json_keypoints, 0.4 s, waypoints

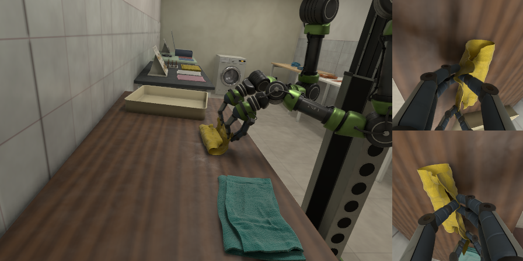R 450 -68 893, 27 14 -95, -96 3 -27, 0, tips 0 -6 147, 12 5 148, -12 4 147. L 440 60 884, 28 -13 -95, 96 6 27, 0, tips 0 7 146, 12 -3 147, -12 -4 148. Base. Camera 658 933 1249, -8 -92 -37, -99 4 10
{"right": {"points": [417.5, -84.8, 1007.0, 459.8, -68.4, 895.4, 440.5, -67.8, 890.0], "thumb": [0.0, -5.5, 146.6], "index": [11.5, 5.5, 148.0], "middle": [-11.5, 3.7, 147.3]}, "left": {"points": [406.5, 74.9, 998.3, 449.1, 60.2, 886.6, 429.9, 59.1, 881.2], "thumb": [0.0, 6.9, 146.2], "index": [11.5, -3.4, 147.3], "middle": [-11.5, -4.5, 147.9]}, "base": [0.0, 0.0, 0.000]}

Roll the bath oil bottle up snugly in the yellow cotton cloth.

{"right": {"points": [481.8, -84.5, 1016.1, 493.6, -67.7, 897.4, 473.6, -68.1, 897.1], "thumb": [0.0, 9.2, 139.3], "index": [11.5, -7.3, 142.5], "middle": [-11.5, -6.1, 142.9]}, "left": {"points": [473.3, 78.3, 1012.8, 486.0, 61.6, 894.3, 466.0, 61.2, 893.9], "thumb": [0.0, -6.6, 139.5], "index": [11.5, 7.3, 142.6], "middle": [-11.5, 7.9, 142.0]}, "base": [-0.1, 0.1, 0.000]}
